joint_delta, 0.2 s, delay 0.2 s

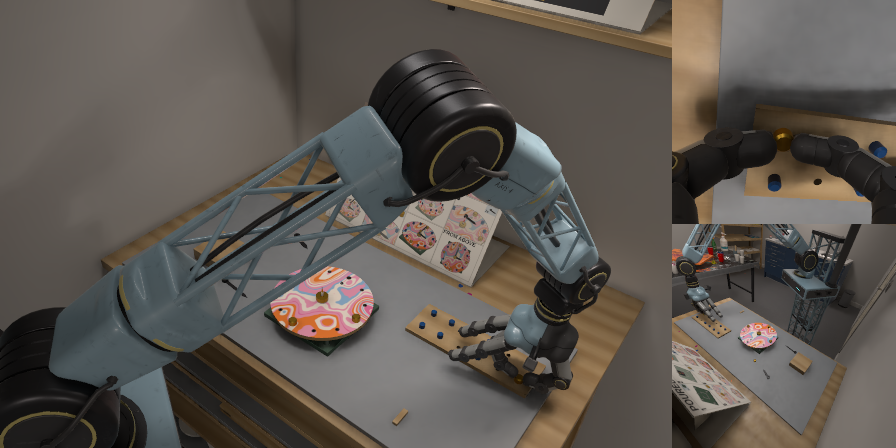R joints 9 52 13 91 -8 42 -120, 778 24 891, -6 8 -99, -58 81 10, 9, tips 0 -18 158, 30 119 162, 0 15 161, -30 124 157. Torso joints 583. Camera 164 -516 1778, 32 74 -59, 92 -39 2

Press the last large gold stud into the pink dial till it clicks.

R500499500500500501500491t500510494i500497502m500482489r500492506
